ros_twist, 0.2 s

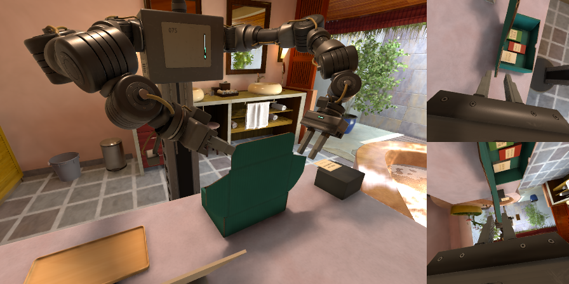R 654 -129 280, 1 84 -55, -100 1 0, 18. L 658 154 200, -1 -50 -87, -100 2 0, 28. Base. Camera 983 -332 455, -82 43 -39, 47 88 -1

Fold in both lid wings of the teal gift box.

right_twist: {linear: {x: 0.000, y: 0.071, z: -0.046}, angular: {x: 0.00, y: 0.00, z: 0.00}}
right_gripper: {position: 0.018}
left_twist: {linear: {x: 0.002, y: -0.039, z: -0.068}, angular: {x: 0.00, y: 0.00, z: 0.00}}
left_gripper: {position: 0.017}
cmd_vel: {linear: {x: 0.000, y: 0.000}, angular: {z: 0.00}}
